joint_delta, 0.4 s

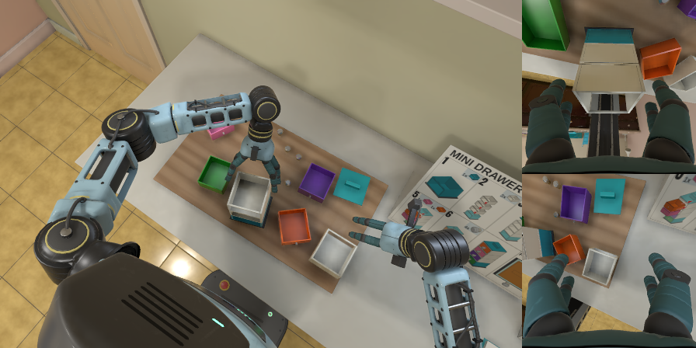R joints 22 58 -20 124 71 -91 118, 434 -234 1059, 20 26 -94, 27 -94 -21, 108, tips 19 -62 131, 19 62 132, -19 62 132, -19 -62 132. L joints 67 30 -75 81 99 -103 156, 419 111 1016, -51 -14 -85, 27 -96 0, 112, tips 18 66 131, 19 -66 131, -19 -65 132, -19 64 132. Torso joints 819. Base. Camera 160 -69 1855, 31 19 -93, 50 -86 0

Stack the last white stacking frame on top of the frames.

R622380340360489364598502t500499500i500501500m500501500r500499500 L526507524407492490403500t501499500i500501500m500500500r500501500 T499 B500500500
